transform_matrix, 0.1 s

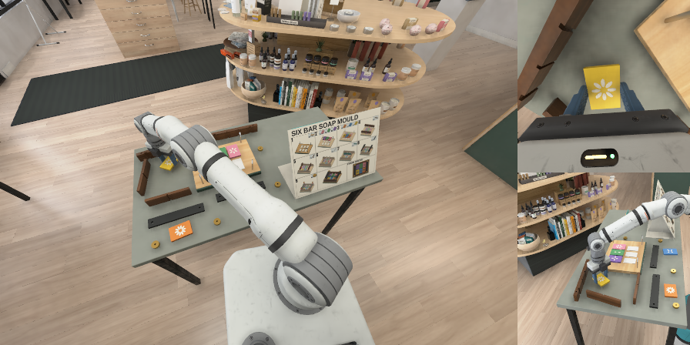R 657 450 858, 0 0 -100, -48 -88 0, 55. Base. Camera -3 137 1563, 59 -11 -80, -18 -98 0
matrix: 0.879 -0.477 0.000 0.657 -0.477 -0.879 -0.001 0.450 0.001 0.001 -1.000 0.858; gripper: 0.055
base: 0.000 0.000 0.000

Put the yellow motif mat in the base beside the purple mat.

matrix: 0.887 -0.461 0.000 0.654 -0.461 -0.887 -0.001 0.445 0.000 0.001 -1.000 0.893; gripper: 0.045
